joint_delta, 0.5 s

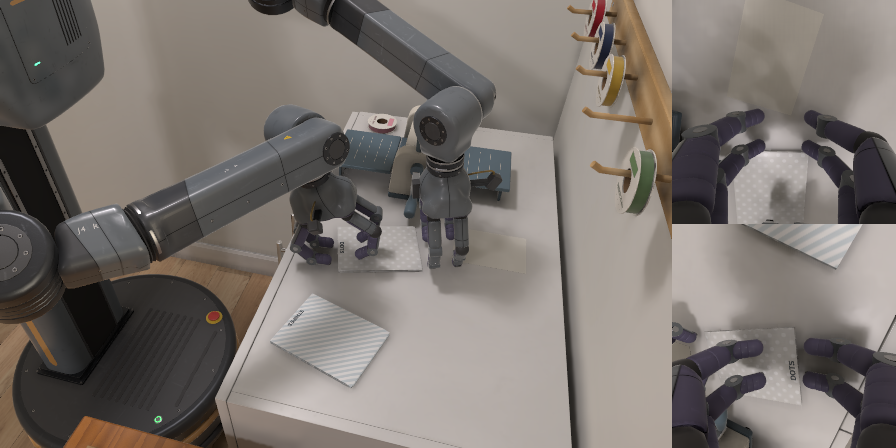R joints 55 33 -69 94 -131 80 46, 626 -20 812, 30 5 -95, -94 -16 -30, 44, tips 22 -32 156, 22 32 156, -22 32 156, -22 -32 156. L joints 87 4 -118 34 -71 68 -47, 794 27 827, 10 3 -99, 27 -96 0, 49, tips 22 34 176, 22 -34 176, -22 -34 176, -22 34 176. Torso joints 635. Camera 793 -711 1512, -19 72 -66, 97 26 0

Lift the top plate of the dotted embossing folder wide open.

R495497496491494489499499t500500500i500500500m500500500r500500500 L488494499486499494494501t500501500i500500500m500500500r500500500
